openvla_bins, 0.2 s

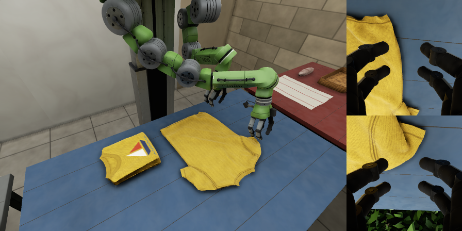R 403 81 721, 15 90 41, 83 -34 45, 39, tips 18 -28 147, 18 27 146, -18 28 147, -18 -28 147. L 226 -80 862, -3 74 67, 82 -37 44, 40, tips 19 28 147, 18 -28 147, -18 -28 147, -18 28 147. Base. Camera 612, 2 -74 -67

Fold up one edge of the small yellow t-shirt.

133 134 126 126 127 125 80 128 128 128 128 128 128 128 128 128 128 128 128 124 133 131 128 125 126 80 128 128 128 128 128 128 128 128 128 128 128 128 128 128 128
